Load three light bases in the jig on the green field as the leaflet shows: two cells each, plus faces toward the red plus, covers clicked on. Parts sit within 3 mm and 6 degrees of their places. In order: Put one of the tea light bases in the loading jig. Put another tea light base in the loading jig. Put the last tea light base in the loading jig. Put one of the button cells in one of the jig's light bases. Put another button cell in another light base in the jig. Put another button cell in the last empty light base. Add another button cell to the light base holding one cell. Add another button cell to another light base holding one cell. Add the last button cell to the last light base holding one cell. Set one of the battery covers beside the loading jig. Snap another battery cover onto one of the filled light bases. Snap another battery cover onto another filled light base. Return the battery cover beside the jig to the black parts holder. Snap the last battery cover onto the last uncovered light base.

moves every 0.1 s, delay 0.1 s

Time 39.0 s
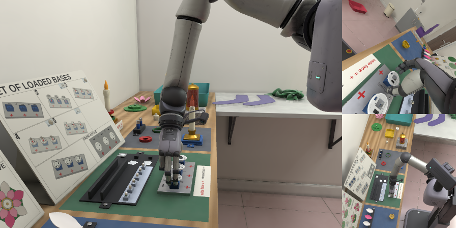C514 R502578403501600500487500401047t512510605i520569606m505569606r492534555e524464431

R500483499e506486498
R501486500e505488497
R501492499e503493498
Re502497499
R500498499
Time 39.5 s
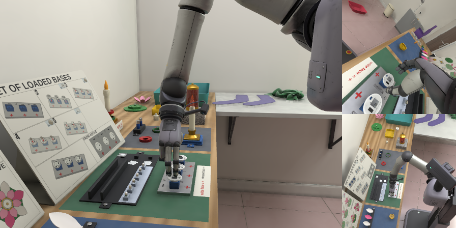C514 R502572403501600500487500401047t512510605i520569606m505569606r492534555e526459430

hold
hold
hold
Ri500501500m500499499
Rt500495500i498506500m499489495
Rt501488500i496513500m499475482
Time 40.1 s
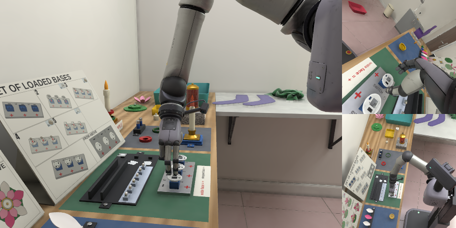C514 R502571403501600500487500401047t512509605i520569606m505568605r492534555e527458430

Rt500483499i494516499m500471467
Rt501484498i495514498m501480464
Rt500490498m501492478
Ri498503499m501498492
Rm500500496
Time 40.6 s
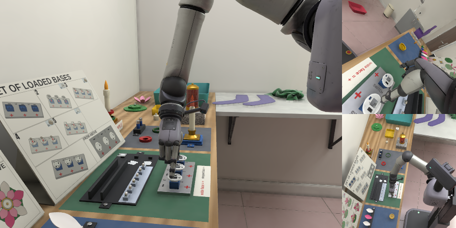C514 R502571403501600500487500401060t513490603i513589604m505537566r492534555e527458430

hold
R500499500t500509500i500492501m500500497
R500498501500503502500t500514496i500489497
R498498504499507503500t500516490i500488494
R496498508498512504500t500513487i500488486
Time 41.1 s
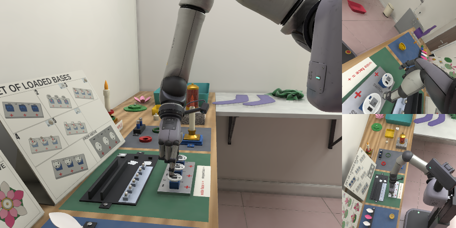C514 R502571404500600500485500401045t513500602i513579603m505537563r492534555e527458430

R494499513497518505500t501511490i501490489
R491500516496524505500t501510495i501490493
R489501520495530504500t501510498i501490498e525514555
R486501523493534503500t501512499i501488500e530520558
R485502526492536501500t501509500i501490501e531523553
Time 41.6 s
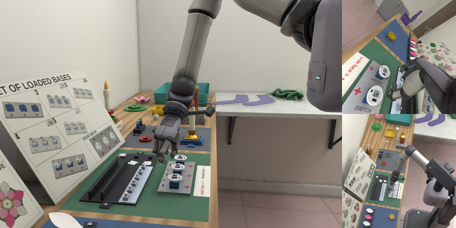C514 R498571410492600495455492411019t514517591i514562591m505537563r492534555e533460445

R485503526490537500500i501495500e523519537
R485503526490537499500i500497500
R484504526489538499500t499494500i500497499m500500499
R483504527489538498500t500497500i500499500m499500500
R483505527489538497500i500499500m499500500
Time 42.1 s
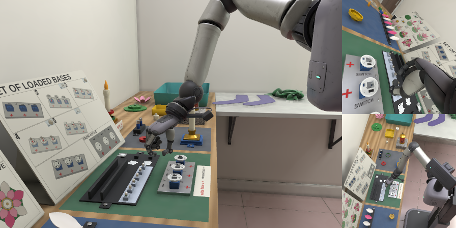C514 R491573420488598486416483449010t514522591i515553591m505536562r492534555e541467460

R484505527489538496500t500503499i500498499m500500498r500500498
R485505526489537495500t500502500i499500500m501500500r500499500
R486506523490534495500t500503499i500498499m501500500r500500499
R488506520491529495500t500502500i500501500m500500502r500500501
R490507516493523495500m500500501r500500501
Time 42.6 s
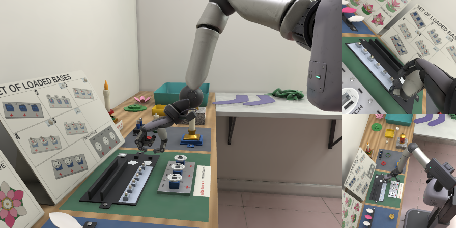C514 R484575431485596477401485502008t514524590i515552591m506536562r492534554e539469459

R492508512495518494500i500502501
R495510507497512495500
R497510503499507496500
R499509501
R500507500500501499500
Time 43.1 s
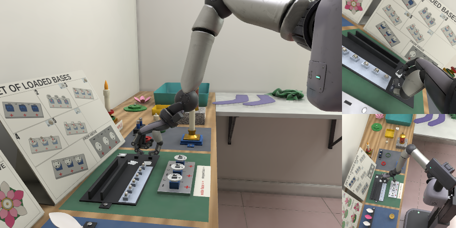C514 R481579436487596474403493524007t514525590i515554592m506536562r492534555e536471456

R500504499
hold
hold
R501500499
hold
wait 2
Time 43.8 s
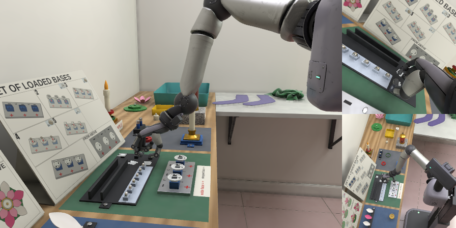C514 R481581436487596474403494524007t514525590i515554592m506536562r492534555e535473456

R499500497
R498501494
R497502490
R497503488
R497503488499500501500
R497504490
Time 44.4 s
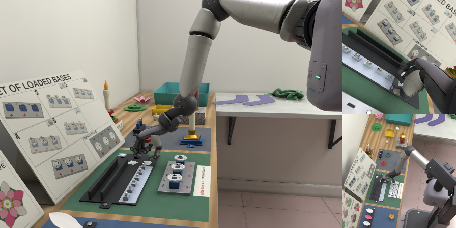C514 R480582433487596474403494524007t514525590i515554592m506536562r492534555e533473454

R498504494
R499505497
R500504499
R501504499
hold
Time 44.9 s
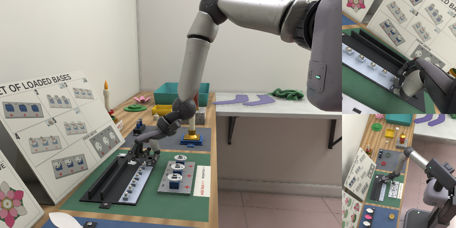C514 R479584431487595473403493524007t514525590i515554592m506536562r492534555e531476453

hold
hold
Rt500503500i500496500
Rt500504500i500495500
Ri500495500
Ri501495500
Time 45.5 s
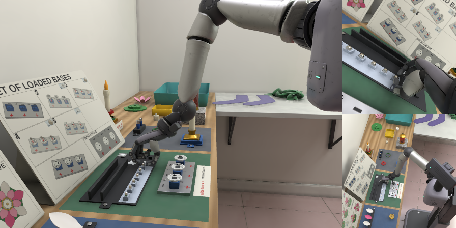C514 R480585431487595473403493524004t514527590i515551592m506536562r492534555e531476453

Rt500502500i501495500
Rt500502500i501495500
Rt500503500i500495499
Rt500499500i500499499
Rt500502498i500497498m500500499r500500499
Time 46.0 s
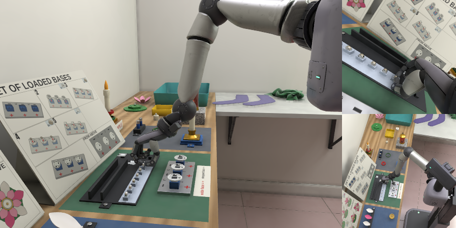C514 R479585431487595473403493524000t514530591i516545592m506536562r492534555e531476453

Rt501503498m500500497r500500497
Rt501504498i501496498
Rm500500497
Rm500500497r500500498
Rr500500498
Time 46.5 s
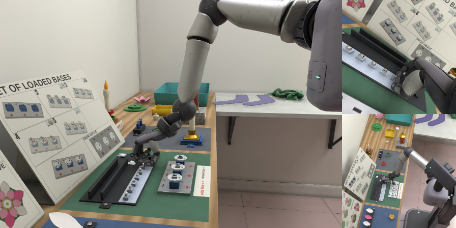C514 R479585431487595473403493524000t515530590i516545592m506536559r492534553e531476453

Rm500500497r500500498
Rr500500498
hold
R501497499m500501498r500501498
R501494499
R501490499
R501485499
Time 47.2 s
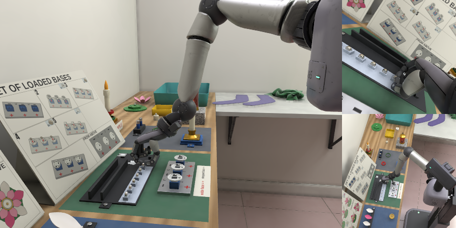C514 R479584431487595473403493524000t515531590i516545592m506537554r492534549e531476453

R507483499
R516482500
R530484501
R542488502
R550493502
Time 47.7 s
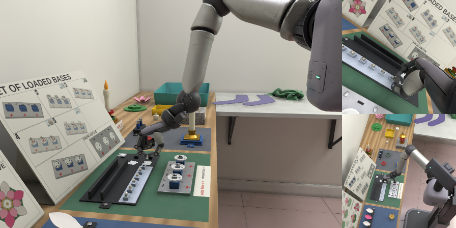C514 R484578431486595473403493524000t515530590i516545592m506537554r492535548e535469455

R553497502
R546499501
R535501500
R521502500
R510503499
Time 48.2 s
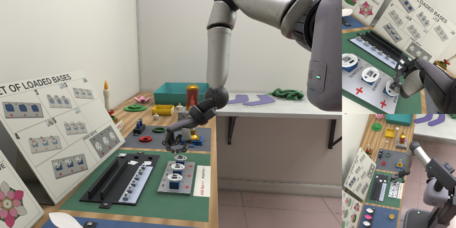C514 R503576433486595473403493524000t515530590i516544592m506537554r492535548e543467461

R503503499
R501502499
hold
hold
hold
hold
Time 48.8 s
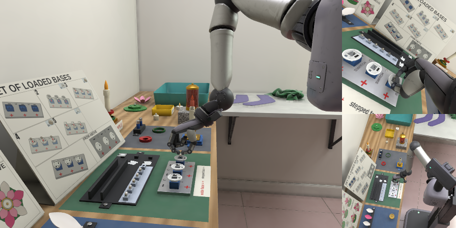C514 R506577433487595473403493524000t515530590i516544592m506537554r492535548e543468462

R500500499
R500501499501500499500
R499503499
R499504499
R500504500
R500503500
R501502499
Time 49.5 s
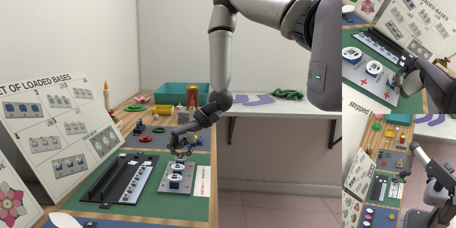C514 R506579433487596474403494524000t515530590i516544592m506537554r492535548e542469462

R500502499t500503499r500501500
Rt500501500i500499500
Rt500499500i500501500r500499500
Rt500498500i500503500r500499500
Rt500496500i500504500
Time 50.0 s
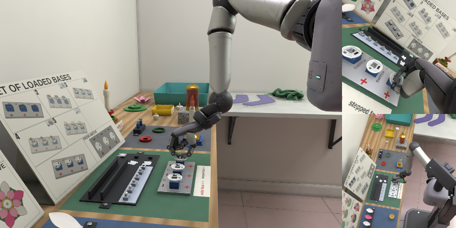C514 R506580433487596474403494524000t515530590i516545592m506537554r492535549e542470462

Ri499507500m500499503r500500503
Rt500498500i499505500m500499505r500500504
hold
hold
hold
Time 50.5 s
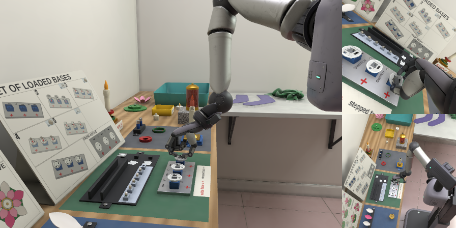C514 R506580433487596474403494524004t515527590i515551592m506536559r492534552e542470462

R501497499
R500495499t500498500i500502500m500500501r500499501
R498492498m500500502r500499502
R493490496m500500503
R480492492r500500502
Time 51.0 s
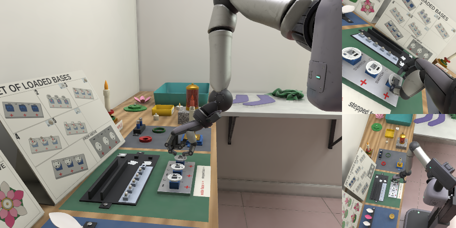C514 R505578433487596474403494524007t515525590i515553592m506536560r492533554e542469462

R467496487
R454499482
R449501480
R450503480
R456506482
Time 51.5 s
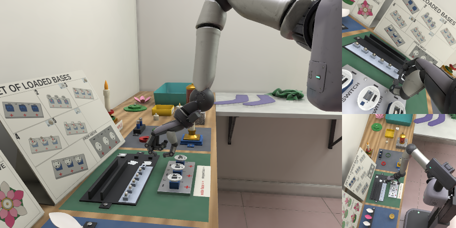C514 R490577427488596474403494524007t515525590i515554592m506536562r492534555e535467454

R469508487
R482509492
R493508496
R499506498
R500503499501500500500
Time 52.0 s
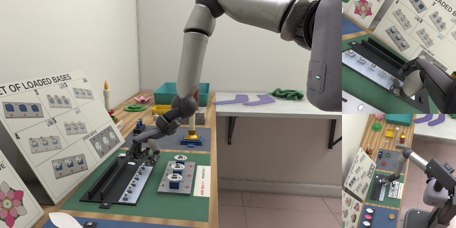C514 R479581423488596474403494524007t515525590i515554592m506536562r492534555e529472447

hold
hold
hold
R500500500
R499502500
R498503500
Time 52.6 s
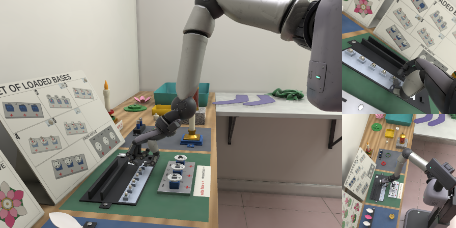C514 R479582423488596474403494524007t515525590i515554592m506536562r492534555e528472447

R498504499500501501500
R498505499
R499505499
R500505499
R501504499
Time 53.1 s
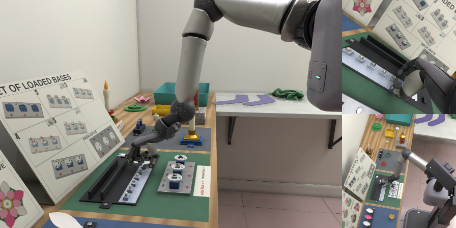C514 R478584423487596474403493525007t515525590i515554592m506536562r492534555e527475447

hold
hold
hold
Rt500504501i500496500
Ri500495500
Rt500504500i500495500
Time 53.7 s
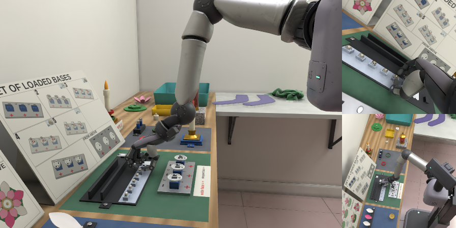C514 R478585423487596474403493525006t515526590i515553592m506536562r492534555e527476447

Rt500503500i501495500
Rt500498500i501495500
Rt500497500i501495500
Rt500500499i500499499
Rt500505498i500497498m500500499r500500499
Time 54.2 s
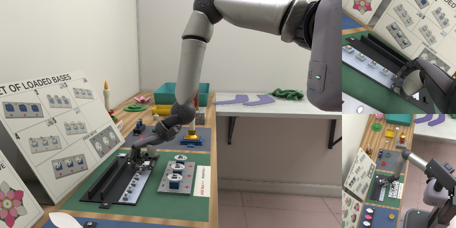C514 R478585423487596474403493525000t515528591i516545592m506536562r492534555e527476447

Rt500506498m500500497r500500497
hold
Ri501496498m500500497
Rm500500497r500500498
Rr500500498
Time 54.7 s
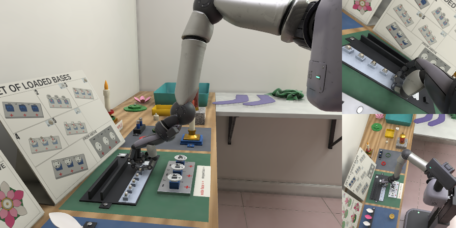C514 R478585423487596474403493525000t515530590i516545592m506536559r492534552e527476447

Rm500500497r500500498
Rr500501498
R500497499
R500494499m500501498
R501489499
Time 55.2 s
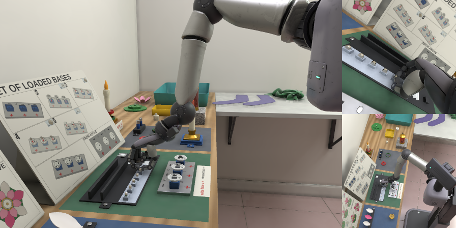C514 R478585423487596474403493525000t515531590i516545592m506537555r492534550e527476447

R501485499r500501499
R502483498500503500500
R503483498500508500500
R505486497500516500500
R508491497500525500500
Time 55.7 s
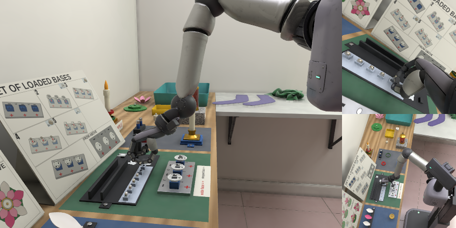C514 R479579423486596475404493528000t515530590i516545592m506538554r492536548e528470446

R511495496500535500500
R514498495500545500500
R517499494500552500500e485502462
R520499493501558500500e486507466
R521499493501562500500
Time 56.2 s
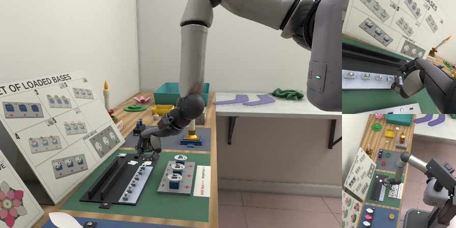C514 R483577422475595484431494572000t515530590i516544592m506538554r492536548e523467433

R521498492501565500500
R522499491500568500500
R521499491499569499500
R521499491499570499500
R520499492499570499500
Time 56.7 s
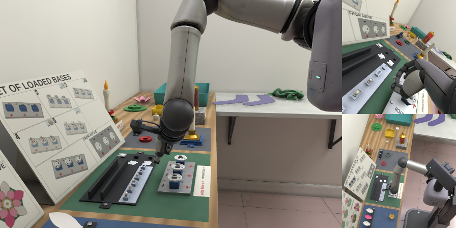C514 R491576421472595511517493598000t514530590i516544591m506538554r492536548e519474424

R519499492500570500500
R518498493500569500500
R517498494500566500500
R516498495500560500500
R513499496500551500500
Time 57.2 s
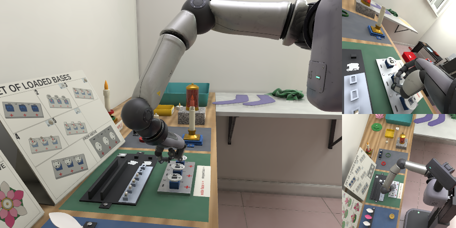C514 R500576418494595529592494538000t514530590i516544591m506538554r492536548e518483429

R511500497500541500500
R508501498499530500500
R506503499499520500500
R504504499500511500500
R502504499500505500500
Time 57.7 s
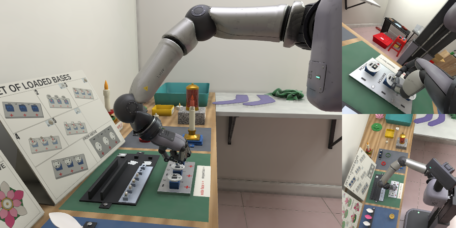C514 R504576418511596527598494480000t514530590i516544591m506538554r492536548e520487437

hold
Rt501504499i500496498
hold
R501500499
hold
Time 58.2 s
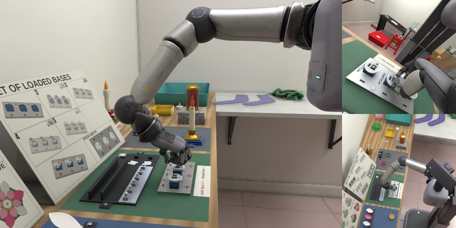C514 R505578417513596526597494476000t515530591i516544591m506538554r492536548e521488438

Rt500504498
hold
hold
Ri500497499
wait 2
R500499499500499502500t500502499i500499499m500500501r500500501
R498500500500499504500t500498500i499505500m500500502r500499503
R495500500501497507500t500495501i499509501m500500505r500498506
